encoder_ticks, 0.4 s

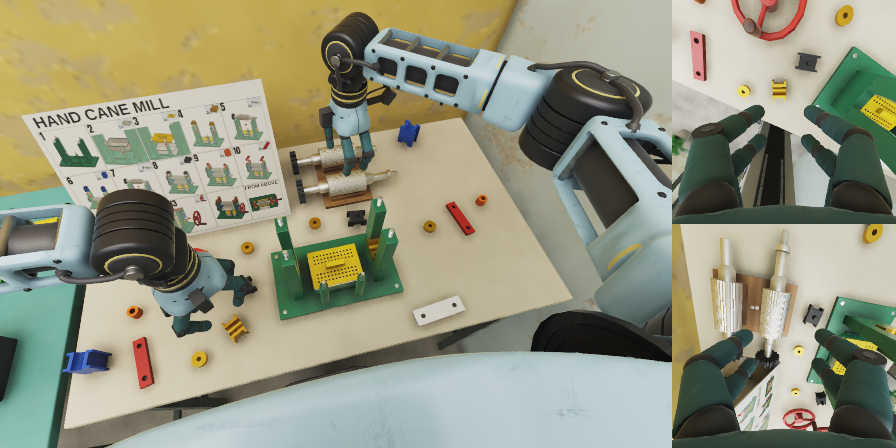R joints 77 28 -84 75 -100 88 35, 547 -139 163, -2 0 -100, -98 -19 2, 64, tips 19 -40 131, 19 40 131, -19 40 131, -19 -40 131. L joints 88 52 -105 139 -102 80 26, 295 136 163, -2 -1 -100, 47 -89 0, 40, tips 19 28 131, 19 -28 131, -19 -28 131, -19 28 131. Torso joints 768. Base. Camera 119 -14 651, 48 -12 -87, -23 -97 0
2928,2370,1096,2901,911,3048,2452,64,19,-40,131,19,40,131,-19,40,131,-19,-40,131,3047,2640,856,3628,885,2956,2340,40,19,28,131,19,-28,131,-19,-28,131,-19,28,131,768,0,0,2048

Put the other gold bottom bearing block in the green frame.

2873,2279,1074,2744,869,2966,2519,64,19,-40,131,19,40,131,-19,40,131,-19,-40,131,2939,2613,732,3542,687,2848,2354,40,19,28,131,19,-28,131,-19,-28,131,-19,28,131,768,0,0,2048
